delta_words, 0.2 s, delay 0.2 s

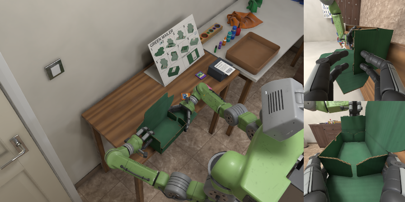R 136 1371 921, -65 22 -73, -75 0 66, 126, tips 19 -84 142, 18 81 144, -18 77 145, -18 -77 145. L -11 1268 767, 61 36 71, -24 93 -27, 29, tips 19 23 147, 18 -22 146, -18 -22 147, -18 23 147. Base. Camera 2182, 0 79 61, 100 0 0

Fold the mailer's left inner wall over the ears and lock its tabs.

R right 0t500501501i500497502m500495502r500505502 L right 4 down 2 away 3 tipaway 1 tipright 1 open 3t500502500i500497500m500497500r500501499 B500500500
